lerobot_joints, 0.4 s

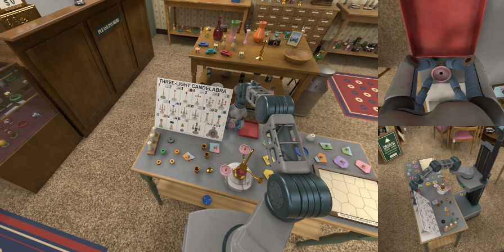R joints 34 -43 67 55 -2 58 -116, 707 -4 20, 0 2 -100, -60 80 2, 55, tips 0 -30 158, 30 0 157, 0 45 157, -45 0 158. Torso joints 580. Base. Head 8 50. Camera 17 174 788, 64 9 -77, 14 -99 0
{"j1.pos": 34.1, "j2.pos": -43.1, "j3.pos": 66.7, "j4.pos": 55.3, "j5.pos": -2.1, "j6.pos": 58.1, "j7.pos": -116.2, "grip.pos": 35, "thumb_x.pos": 0.0, "thumb_y.pos": -29.7, "thumb_z.pos": 157.7, "index_x.pos": 29.6, "index_y.pos": 0.0, "index_z.pos": 157.2, "middle_x.pos": 0.0, "middle_y.pos": 44.8, "middle_z.pos": 157.3, "ring_x.pos": -45.4, "ring_y.pos": 0.0, "ring_z.pos": 157.8, "t1.pos": 580.4, "forward.pos": 0.0, "left.pos": 0.0, "turn_left.pos": 0.0, "pan.pos": 8.1, "tilt.pos": 50.0}

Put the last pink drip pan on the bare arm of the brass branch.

{"j1.pos": 34.2, "j2.pos": -43.3, "j3.pos": 67.1, "j4.pos": 55.5, "j5.pos": -1.9, "j6.pos": 57.2, "j7.pos": -116.7, "grip.pos": 35, "thumb_x.pos": 0.0, "thumb_y.pos": -30.2, "thumb_z.pos": 157.9, "index_x.pos": 29.7, "index_y.pos": 0.0, "index_z.pos": 157.2, "middle_x.pos": 0.0, "middle_y.pos": 44.9, "middle_z.pos": 157.2, "ring_x.pos": -45.5, "ring_y.pos": 0.0, "ring_z.pos": 157.8, "t1.pos": 580.4, "forward.pos": -0.1, "left.pos": 0.0, "turn_left.pos": 0.0, "pan.pos": 8.0, "tilt.pos": 50.0}
